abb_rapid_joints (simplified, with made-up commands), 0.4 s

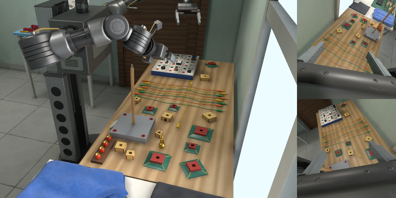R joints 138 70 -120 104 -45 49 -102, 503 -329 385, 22 79 -57, 96 -26 0, 110. L joints 125 55 -111 97 -36 42 -94, 576 234 386, 21 -79 -57, -97 -26 0, 110. Torso joints 652. Base. Camera 654 -1275 762, -17 84 -51, 98 20 1
T_ROB_R: MoveAbsJ [138.3,69.5,-119.6,103.6,-44.7,48.6,-101.9], v10, fine, tool0;
T_ROB_R: g_MoveTo 110.0;
T_ROB_L: MoveAbsJ [124.7,55.0,-110.6,97.0,-36.0,42.0,-93.8], v10, fine, tool0;
T_ROB_L: g_MoveTo 110.0;
Set_torso [652.1];
Set_base [0.0,0.0,0.0];

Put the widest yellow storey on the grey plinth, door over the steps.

T_ROB_R: MoveAbsJ [138.1,69.4,-119.5,103.8,-44.5,48.3,-101.6], v150, fine, tool0;
T_ROB_L: MoveAbsJ [124.9,55.4,-110.6,97.2,-36.1,42.0,-93.9], v150, fine, tool0;
Set_base [-0.3,0.0,-4.1];
